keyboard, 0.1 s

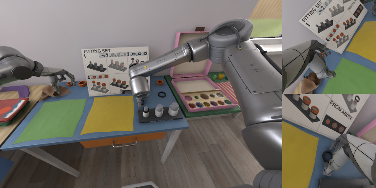R 1 483 459, 0 100 0, 21 0 98, 33, tips 14 16 125, 16 85 126, 7 47 80, -11 43 71. L -419 367 460, 0 100 0, -38 0 -93, 67, tips 12 -10 134, 26 -93 136, 7 -93 135, -11 -44 71. Base. Head -8 42. Camera 1249, 0 67 74, 100 0 0

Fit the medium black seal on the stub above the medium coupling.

R> x1 thumb 1 2 -1 index 0 -2 -1
